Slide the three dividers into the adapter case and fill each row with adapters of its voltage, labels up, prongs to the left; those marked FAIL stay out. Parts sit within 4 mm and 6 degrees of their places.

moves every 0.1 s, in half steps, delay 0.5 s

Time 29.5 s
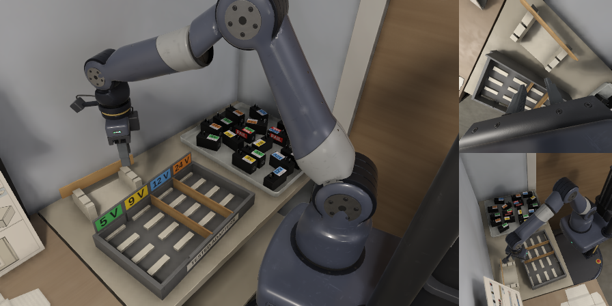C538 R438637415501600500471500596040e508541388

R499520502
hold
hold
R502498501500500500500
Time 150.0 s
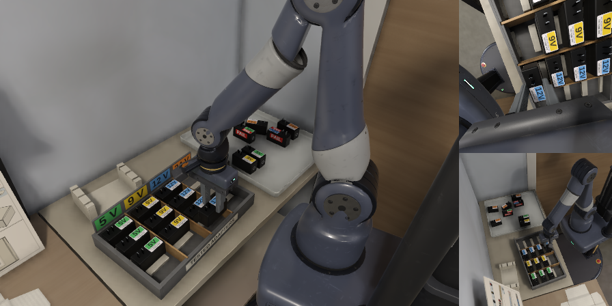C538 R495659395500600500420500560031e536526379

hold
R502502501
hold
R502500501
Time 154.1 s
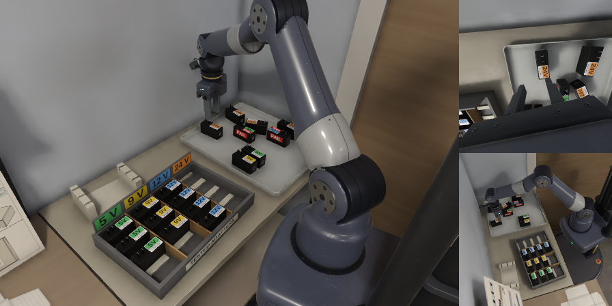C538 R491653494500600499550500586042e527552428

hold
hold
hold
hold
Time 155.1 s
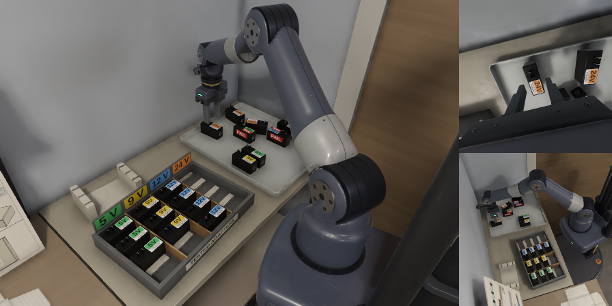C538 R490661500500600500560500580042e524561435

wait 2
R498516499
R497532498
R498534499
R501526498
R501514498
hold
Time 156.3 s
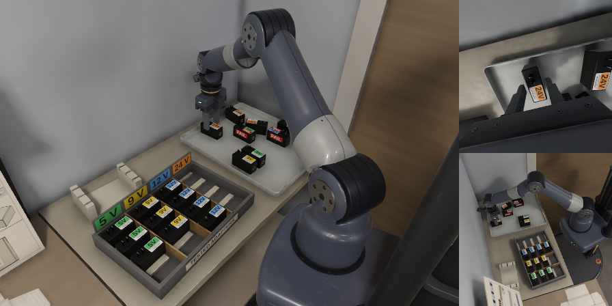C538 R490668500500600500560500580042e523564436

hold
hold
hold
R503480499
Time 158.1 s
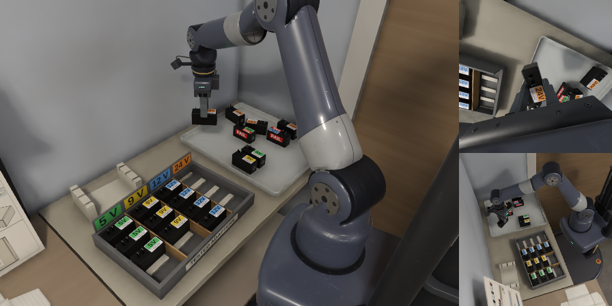C538 R485641473500600500496500600031e527542415

R486538425498444499500
R494544458497466501500
R498542485499486502500
R500524500
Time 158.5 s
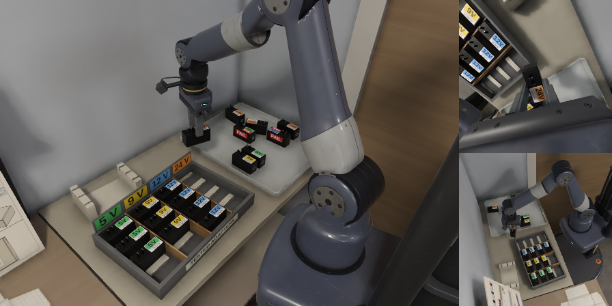C538 R480642449500600500445500583031e529534401

R500506500500500500500
hold
R503498499
hold
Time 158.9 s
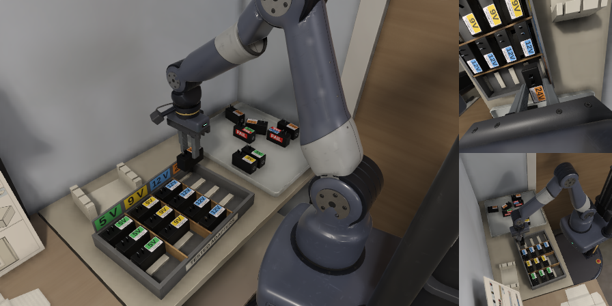C538 R478650435500600500420500560031e526533396

hold
hold
hold
hold
hold
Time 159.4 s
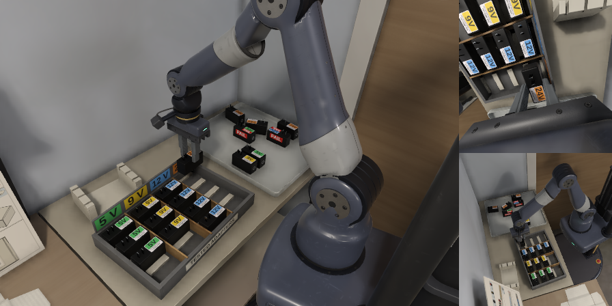C538 R478652435500600500420500560031e525534397

R501500503
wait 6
R498512499
R497528498
R498540499
R500542500
R500542500
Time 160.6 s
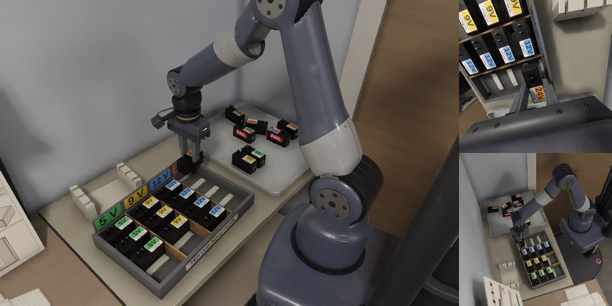C538 R477652435500600500420500560031e525534397

R500538500
R501530498
R503522499
hold
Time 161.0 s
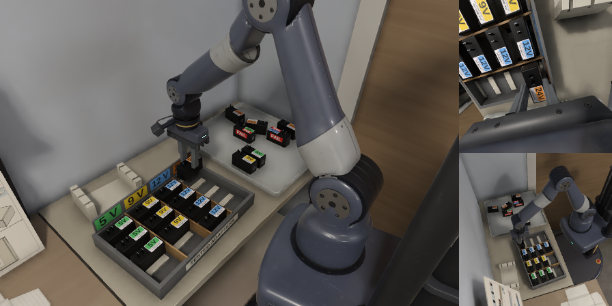C538 R477659435500600500420500560031e522537399

hold
hold
R500500500500500500510
R500500500500500500504
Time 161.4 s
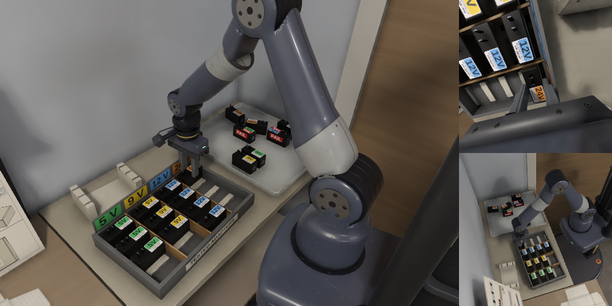C538 R477666435500600500420500560031e517540403

R500490500
R498472503
R504450505500504500500
R510426514500510500500
R528428534500520500500
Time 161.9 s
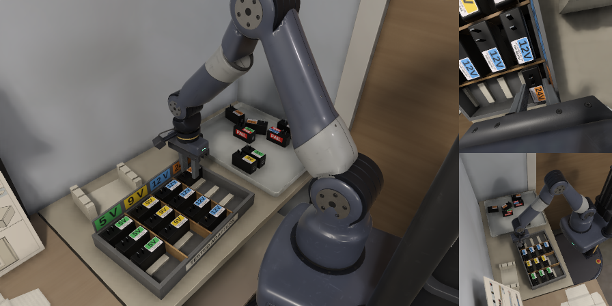C538 R477667435500600500420500560033e517541403

R552448567500534500500
R568472586500542500507
R571488593500542500500
R573496597500542500500
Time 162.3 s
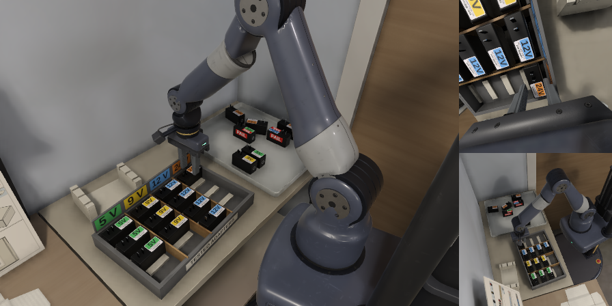C538 R477662436500600500420500561035e520538401

R572500596500542500500
R572500596501544498500
R573500594501544498500
R571500593501542498500
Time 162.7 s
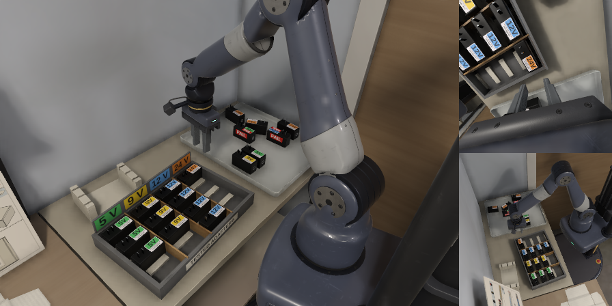C538 R487650448500600500436500577037e529534402

R572500596500542500500
R572502596500542500500
R571506593501542498500
R567518585501540498500
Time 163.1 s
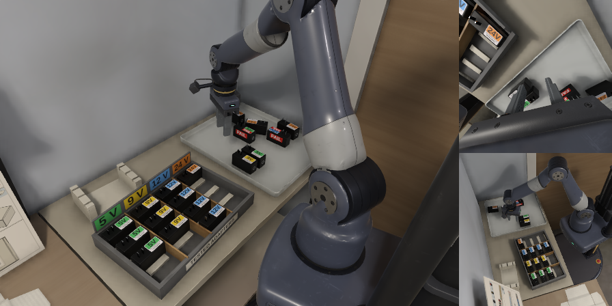C538 R502650469500600500464500593042e535537412

R555534573503538499500
R539544551503528499500
R518544523501516498500
R506532506
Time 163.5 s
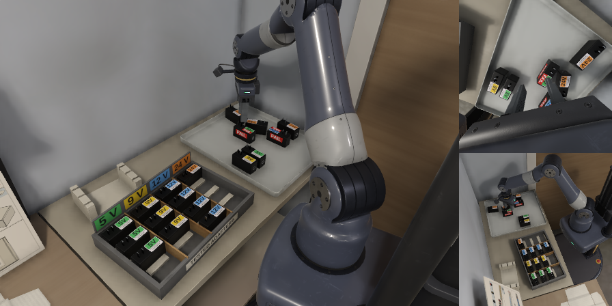C538 R518650489499600499494501600042e541543424

hold
R499502497502500501500
hold
hold
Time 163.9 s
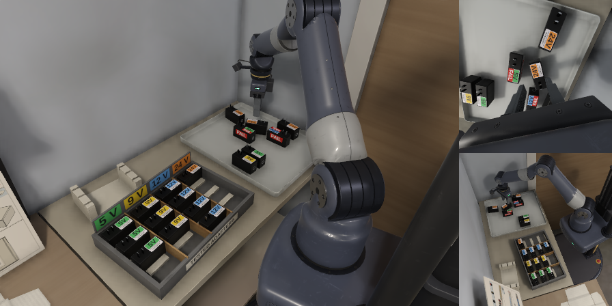C538 R530657505500600500521500598042e545553435

hold
hold
hold
hold
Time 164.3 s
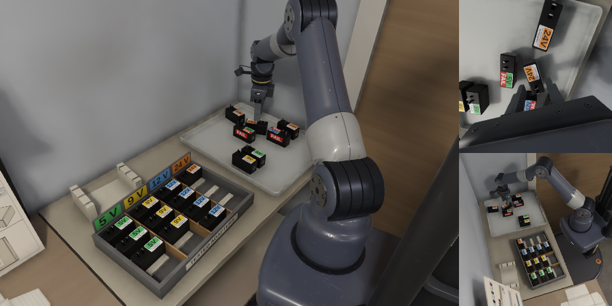C538 R530661506500600500524500597042e545555437

hold
R499498497
hold
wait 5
R498510499
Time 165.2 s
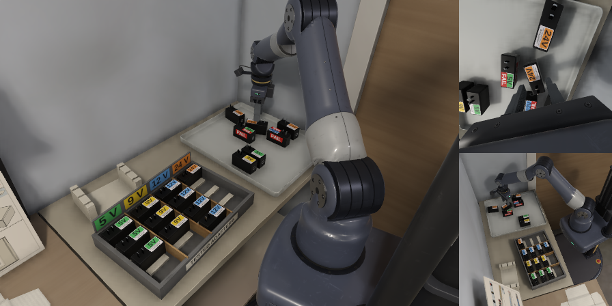C538 R530661506500600500524500597042e545555437

R498524499
R499534497
R499538497
R500530500
R501518498
R501506498
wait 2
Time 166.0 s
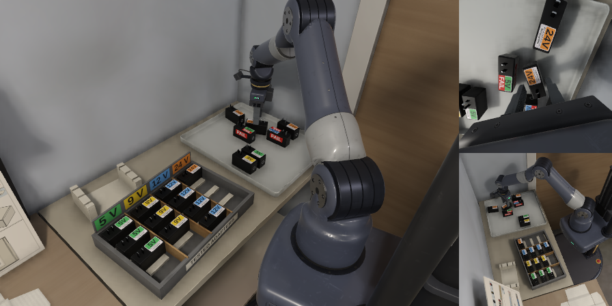C538 R530666506500600500524500597042e544557439

R501498498500500500480
hold
R500500500
hold
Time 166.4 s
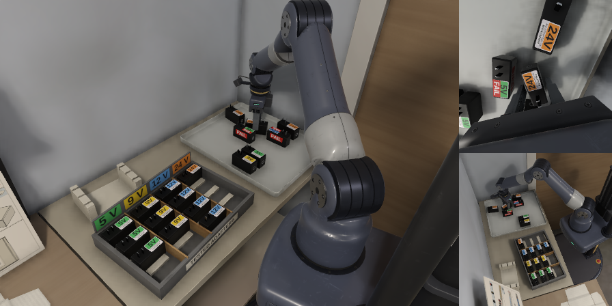C538 R530671506500600500524500597042e544559441

hold
hold
R499478497
R499454497
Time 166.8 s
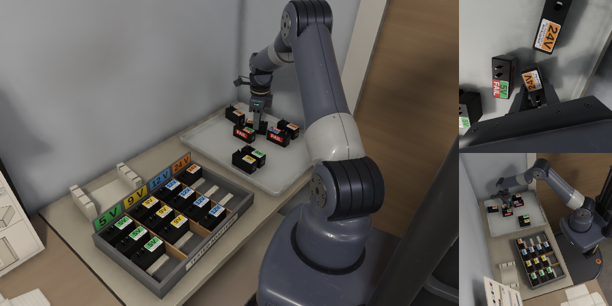C538 R530671506500600500524500597032e544559441

R499424497500504500500
R498406489500512500500
R481402462500536500500
R466416431500562500500
R452444408500572500500
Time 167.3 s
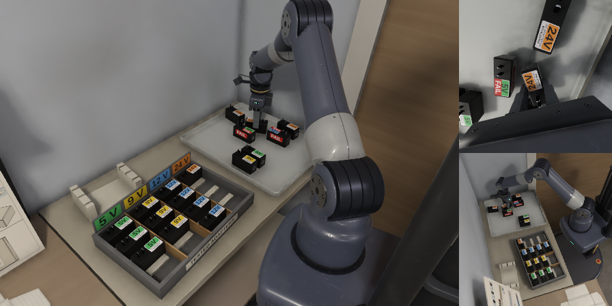C538 R530668506500600500524500597031e544559440

R445472393500574500500
R442490387498574499500
R440496386500576500500
R440500386500576500500
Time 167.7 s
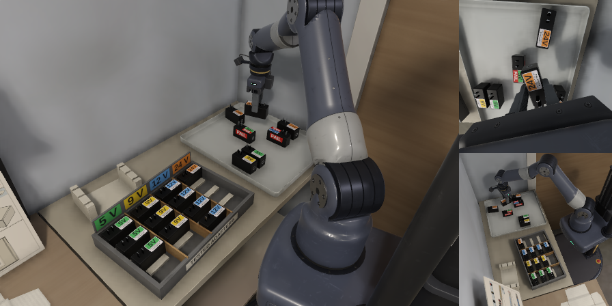C538 R527649501500600500542500591031e545549432

R440500386499576502500
R442500387499576502500
R442500387500576500500
R441502389500574500500
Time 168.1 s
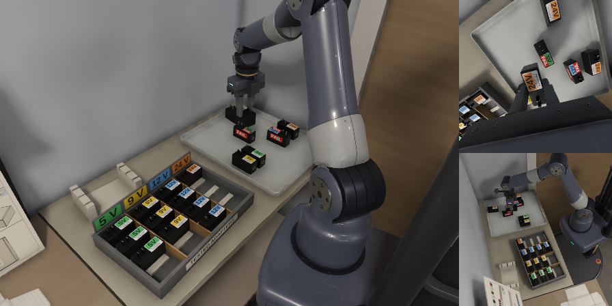C538 R515643478501600500584499555031e541537415

R441508389499574502500
R448524403499570502500
R458538421500562500500
R474546452500540500500
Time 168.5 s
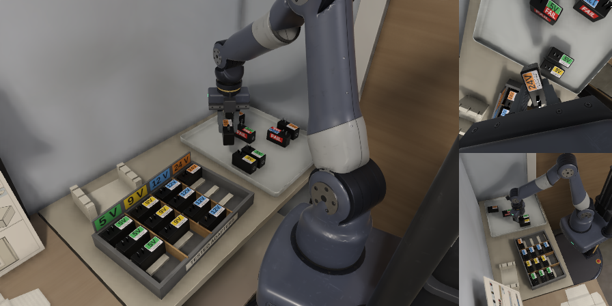C538 R502643454500600500600500502031e539531402

R490544482499518502500
R498526499
R500510500
hold
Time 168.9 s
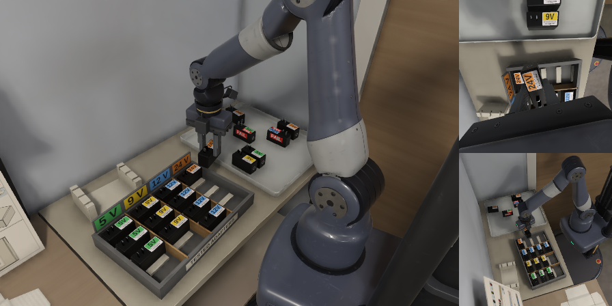C538 R490647432500600500587500451031e535529392

hold
R502498501
hold
R502498501
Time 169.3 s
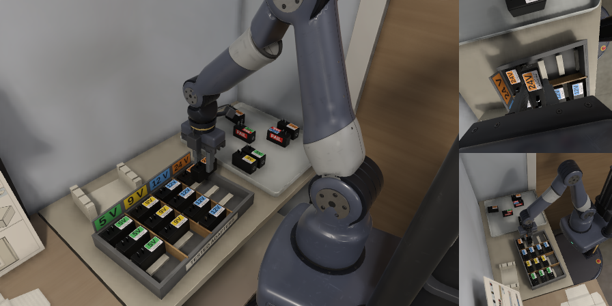C538 R488654427500600500580500440031e530531393

R503498502
hold
hold
hold
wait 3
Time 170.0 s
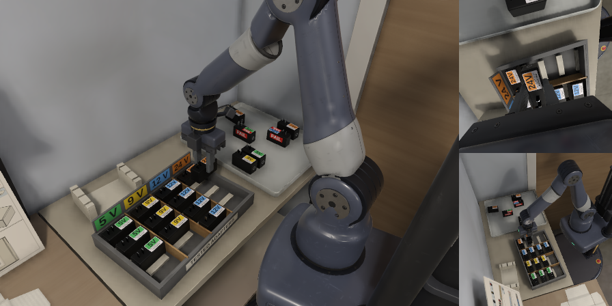C538 R488654428500600500580500440031e530531393

R497514501
R496528500
R496538500
R498542499
R500544500
R502538501
R502530501
R500520500
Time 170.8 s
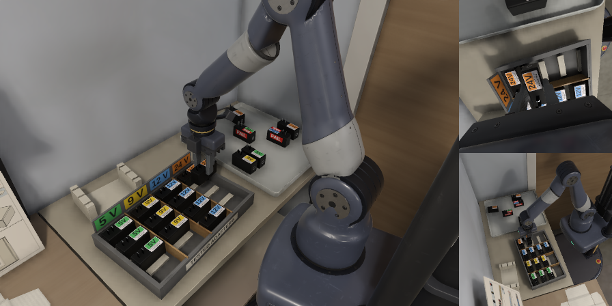C538 R487657428500600500580500440031e528532395

R501510498
hold
hold
R500498500
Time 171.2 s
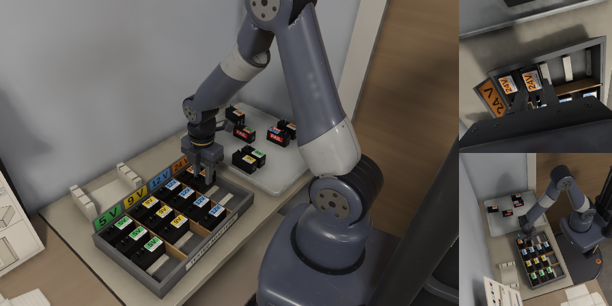C538 R487667428500600500580500440031e522536399

hold
hold
hold
R503500499500500500510
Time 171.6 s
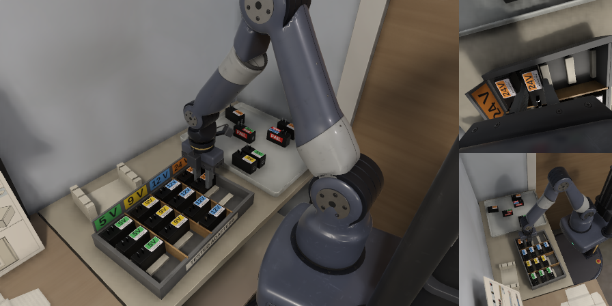C538 R487669428500600500580500440031e520538401

R503500499500500500507
hold
R500486500
R502466501
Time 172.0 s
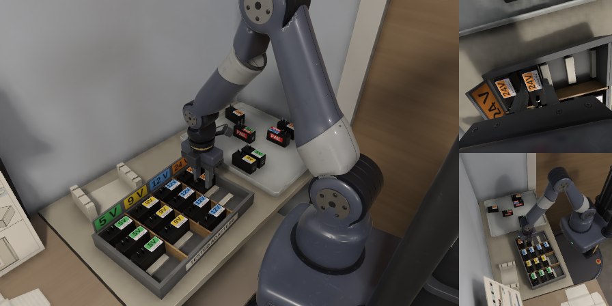C538 R487669428500600500580500440031e520538401

R507442507500494500500
R516422515500484500500
R537426538500472500500
R563444564500462500504
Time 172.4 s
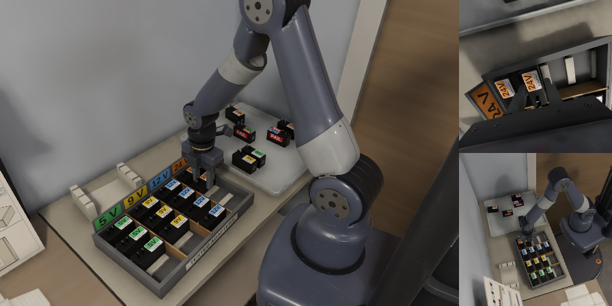C538 R487669428500600500580500440038e520538401

R579468581500456500500
R583484589500454500500
R583496589498456499500
R585500590500456500500
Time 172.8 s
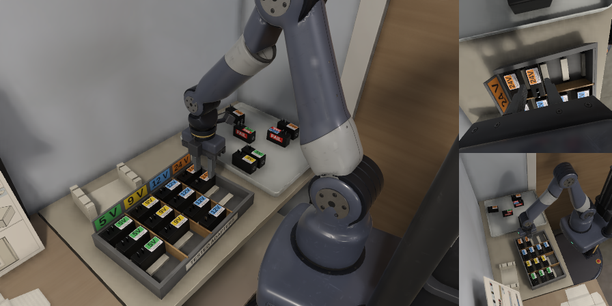C538 R488658429500600500583500445038e528532396

R585500590501454498500
R585500590501454498500
R587502591500454500500
R583502589500456500500
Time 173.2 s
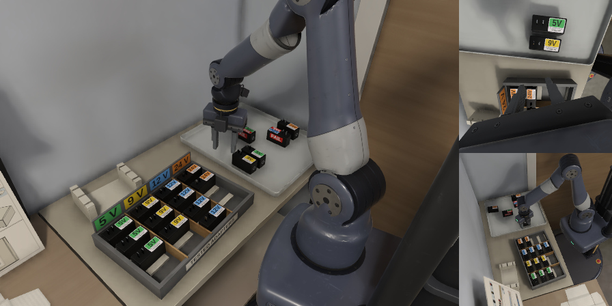C538 R503650445499600500596501473042e538530398

R585500590501456498500
R583500589501456498500
R583504589500456500500
R583508586500456500500
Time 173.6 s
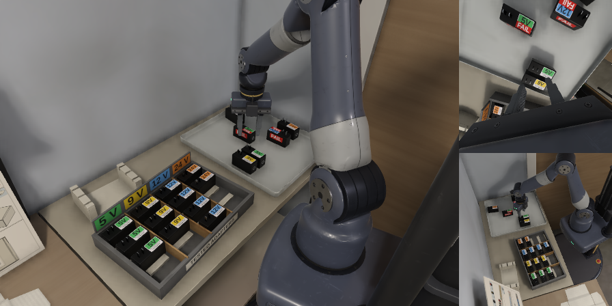C538 R522649464500600500600500507042e544532408

R574522578503458499500
R564538567503460499500
R541546543501472498500
R517544518500486500500
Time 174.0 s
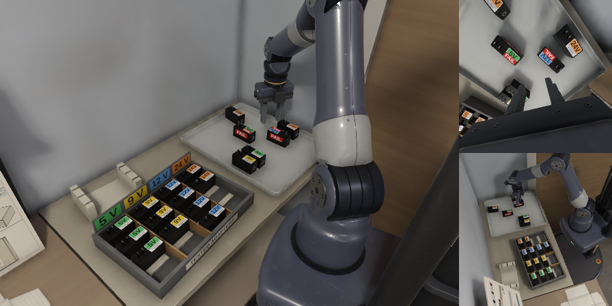C538 R540650484500600499592500538042e551538419

R502530504
hold
hold
R499498497
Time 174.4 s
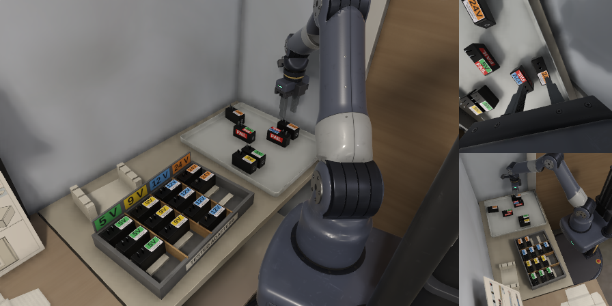C538 R556655501500600500576500565042e558547432

hold
hold
hold
R498498496
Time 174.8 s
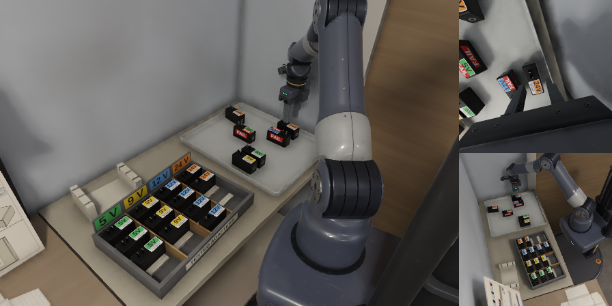C538 R558661503500600499571501570042e559552436

hold
hold
hold
hold
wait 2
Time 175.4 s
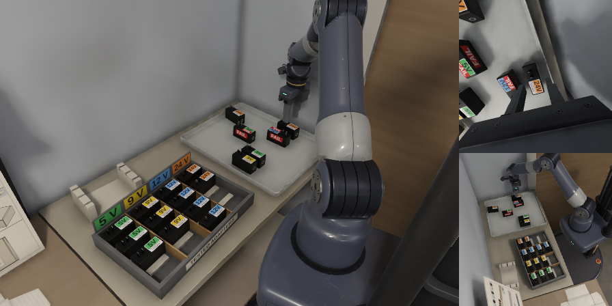C538 R558661503500600500572500570042e559551436

R499512497
R497526498500498500500
R497536498
R497536498
R499530497
R500518500
R501508498
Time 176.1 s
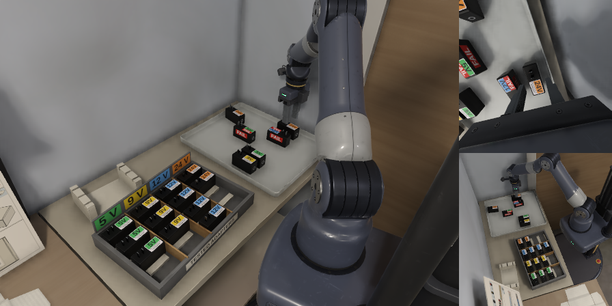C538 R558663503500600499572501570042e559552436

hold
hold
R498498499501500498480
hold
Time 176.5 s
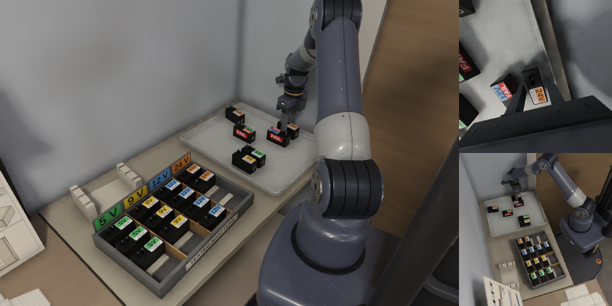C538 R558670503500600499571501570042e558555439

hold
R501500498
hold
hold
hold
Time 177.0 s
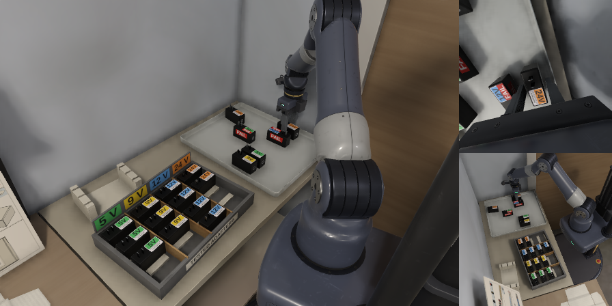C538 R558671503500600500571500570042e558556439

hold
R501480498
R501454498
R499424497500498500500
R494404491500492500500
R475402465500472500500
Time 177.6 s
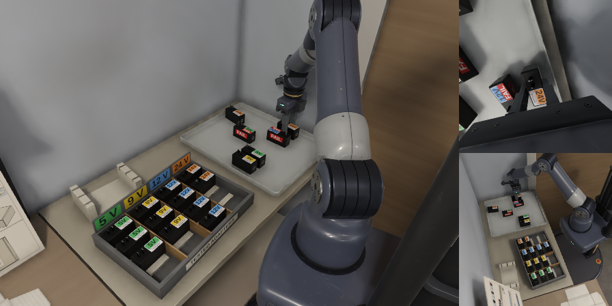C538 R558671503500600500571500570031e558556439

R457414437499452502500
R442444416499446502500
R432470402500444500500
R428490397500442500500
